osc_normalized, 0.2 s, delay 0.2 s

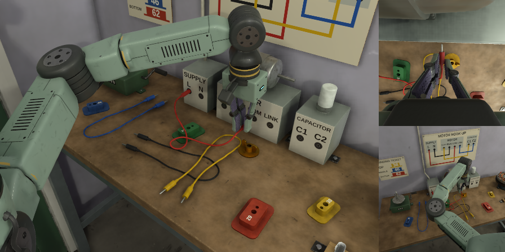R 782 112 65, 10 4 -99, 30 -95 0, 11. Base. Camera 333 -355 549, 42 67 -61, 83 -55 -3

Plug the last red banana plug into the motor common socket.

[0.036, 0.012, -0.002, 0.000, 0.000, -0.012, 0.99, 0.000, 0.000, 0.000]
